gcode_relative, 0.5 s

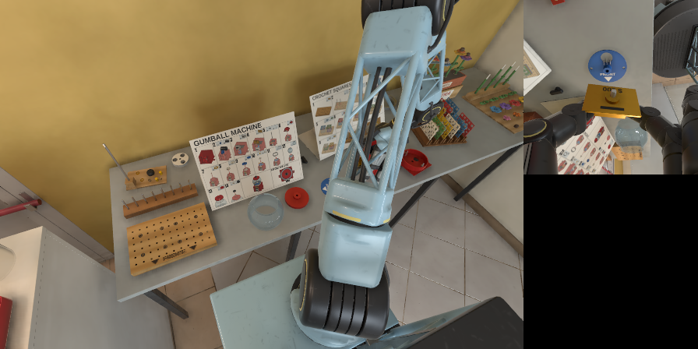R 444 -403 181, 11 40 -91, -96 27 0, 35, tips 0 -31 175, 30 103 174, 0 27 177, -30 95 176. Base. Camera 8 174 920, 56 -23 -80, -38 -93 0

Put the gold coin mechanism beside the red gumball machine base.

G91 G1 X-8.8 Y-35.9 Z-104.6 A0.0 B0.0 C0.0 S19.7
